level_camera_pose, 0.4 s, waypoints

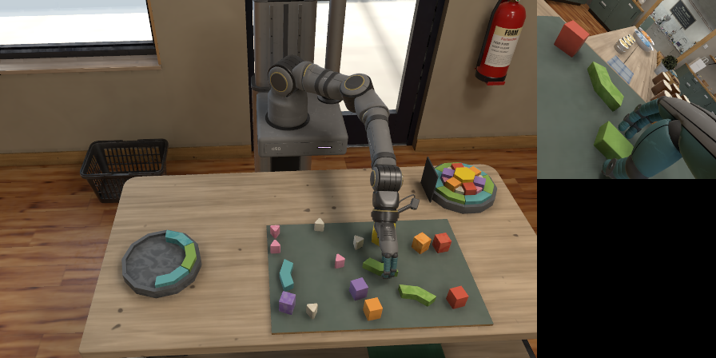R 278 945 758, -1 100 -7, -8 -7 -99, 38, tips 12 14 105, 20 65 105, 6 65 106. Base. Camera 974, -1 66 76, 100 1 0
R569736439499600493492493401038t500500500i500500500m500500500 B500500500

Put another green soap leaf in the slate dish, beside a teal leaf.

R570736439499600493492493401020t500510500i500491500m500490500
